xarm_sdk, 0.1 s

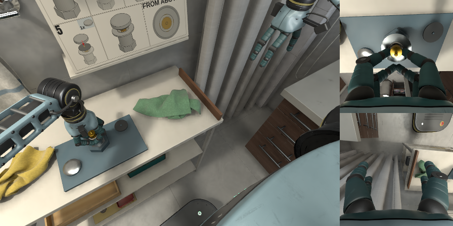R 348 -451 286, 0 0 -100, 0 100 0, 112, tips 19 -66 131, 19 66 131, -19 66 131, -19 -66 131. L 516 132 92, 0 1 -100, -13 -99 -1, 18, tips 19 16 130, 19 -18 131, -19 -5 126, -19 5 126. Base. Camera 144 81 630, 47 -33 -82, -58 -82 0
right.set_servo_cartesian([347.6, -450.9, 286.1, 179.9, -0.1, -179.9])
right.set_gripper_position(850)
right.move_thumb(18.6, -65.8, 131.2)
right.move_index(18.6, 65.7, 131.2)
right.move_middle(-18.6, 65.7, 131.2)
right.move_ring(-18.6, -65.7, 131.2)
left.set_servo_cartesian([515.6, 132.0, 91.6, -179.7, 0.1, -7.5])
left.set_gripper_position(137)
left.move_thumb(19.1, 16.5, 130.2)
left.move_index(18.6, -17.7, 130.7)
left.move_middle(-18.6, -5.4, 126.3)
left.move_ring(-18.6, 5.2, 126.4)
base.move(0.0, 0.0, 0.0)

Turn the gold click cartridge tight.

right.set_servo_cartesian([347.7, -450.8, 286.2, 180.0, -0.1, -179.9])
left.set_servo_cartesian([521.3, 143.7, 91.1, -179.7, 0.2, -46.0])
left.set_gripper_position(24)
left.move_thumb(18.1, -1.5, 122.1)
left.move_index(18.6, 12.4, 114.7)
left.move_middle(-18.6, 9.6, 117.3)
left.move_ring(-18.6, -9.8, 117.4)
base.move(0.1, -0.1, 0.0)
